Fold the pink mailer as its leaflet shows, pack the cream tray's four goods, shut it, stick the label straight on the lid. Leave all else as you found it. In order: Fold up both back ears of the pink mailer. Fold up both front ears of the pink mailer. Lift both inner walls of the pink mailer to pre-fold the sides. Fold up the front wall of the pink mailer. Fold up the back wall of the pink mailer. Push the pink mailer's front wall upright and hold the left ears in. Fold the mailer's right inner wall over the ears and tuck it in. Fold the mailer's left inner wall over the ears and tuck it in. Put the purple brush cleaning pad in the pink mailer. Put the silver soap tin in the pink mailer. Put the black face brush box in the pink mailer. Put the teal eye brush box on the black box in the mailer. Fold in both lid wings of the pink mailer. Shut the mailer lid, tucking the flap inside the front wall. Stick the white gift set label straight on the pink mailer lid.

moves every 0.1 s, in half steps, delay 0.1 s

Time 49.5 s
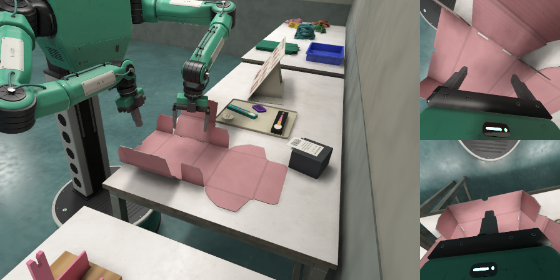C532 R440635494521598501536491593000e384579409 L487635488494600496600506496103e515545574

R505528583492500497500e577540565 L506560501503538492500
R512528583492500497500e574536570 L506560501503536492500
R520528581492500497500e571534575 L506558501503534492500
R527530578492502497500e567534577 L503556502500522496500
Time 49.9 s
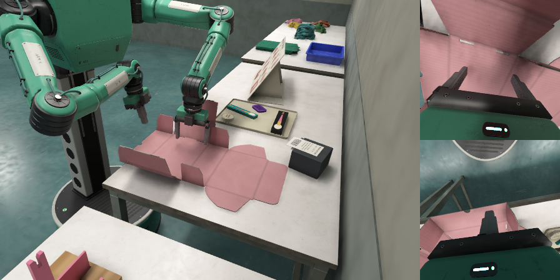C532 R442641511522597495537496593000e401588423 L489648488498600499595501469103e514550569

R527526571492502497500e559528572 L502548501
R518516547495500497500 L497530501
R506506518
hold
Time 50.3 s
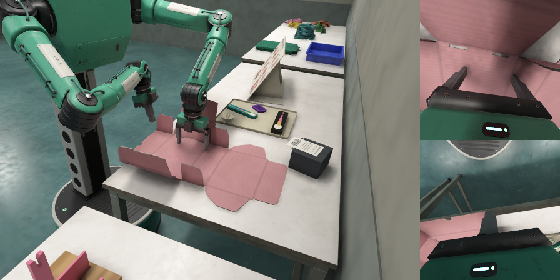C532 R446646523524597490537500593000e413594437 L490653488500600499593500463103e513554567

R500500496
hold
hold
R502498497
R503500495
